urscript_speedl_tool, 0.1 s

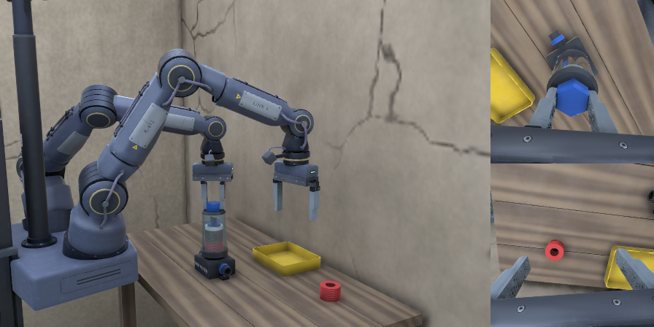R 124 351 1289, 0 100 0, -66 0 75, 110. L -94 383 1479, 0 100 0, -99 0 12, 37. Base. Camera 589, 0 18 98, 100 1 0

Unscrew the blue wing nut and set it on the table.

speedl(in_tool([0.000, 0.000, 0.000, 0.00, 0.00, 0.00]), a=5) # right
rq_move(0) # right
speedl(in_tool([0.003, 0.002, -0.002, 0.00, -0.01, -2.16]), a=5) # left
rq_move(191) # left
set_base([0.000, 0.000, 0.00])
